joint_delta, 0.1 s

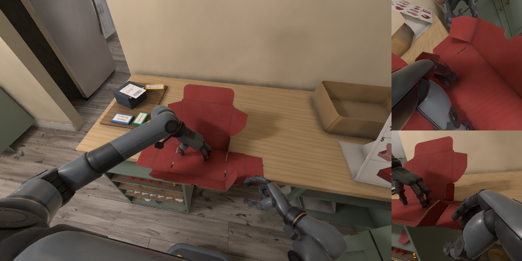R joints -34 48 -26 135 32 -14 40, 362 -120 833, 13 74 -67, 98 1 20, 42, tips 17 17 124, 26 77 125, 6 76 124, -13 40 66. L joints 21 43 -35 111 72 -70 -44, 480 96 818, 3 -1 -100, -5 100 -1, 82, tips 17 2 123, 28 -96 125, 6 -96 124, -13 -40 66. Torso joints 658. Base. Head 12 50. Camera 123 14 1409, 63 13 -77, 21 -98 0

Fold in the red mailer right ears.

R507420481500434433491506t500496500i500503500m500504500r500500500 L501497492490493499502500t501500500i500499500m500500501r500500499 B500500500
